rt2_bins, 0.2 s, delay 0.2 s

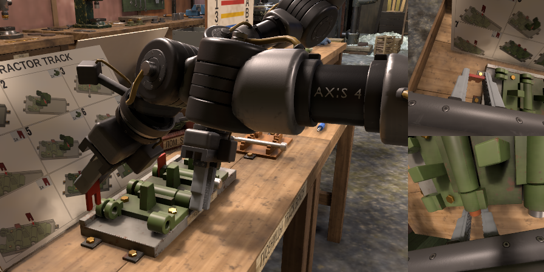R 467 -28 37, 14 33 -93, -37 -86 -36, 19. L 607 93 135, 61 -27 -74, -40 -92 0, 25. Base. Camera 427 618 380, 5 -94 -33, -100 -5 0

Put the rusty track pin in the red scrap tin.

0 103 138 128 128 128 128 254 128 128 128 128 128 128 232 128 128 128
